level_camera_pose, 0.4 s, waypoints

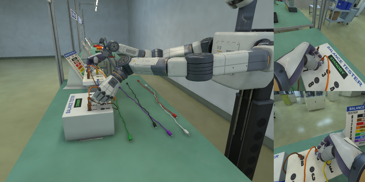R -300 232 1071, -23 77 -59, -93 1 37, 4, tips 15 33 124, 16 59 124, 6 44 69, -10 41 61, -22 40 56. L -196 283 704, -70 71 7, 3 -6 100, 3, tips 16 -34 124, 17 -60 125, 6 -45 68, -10 -40 62, -21 -40 56. Camera 421, 0 33 95, 100 0 0
R425558518477577441407501537004t500500500i500500500m500500500r500500500l500500500 L451571426430571507503494600003t500500500i500500500m500500500r500500500l500500500

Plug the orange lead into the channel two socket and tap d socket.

R436545535480585451405497532011t500496500i499506501m500500505r500499504l501499503 L466562427448585502524512596012t499506500i498493500m500500504r500500504l500501504
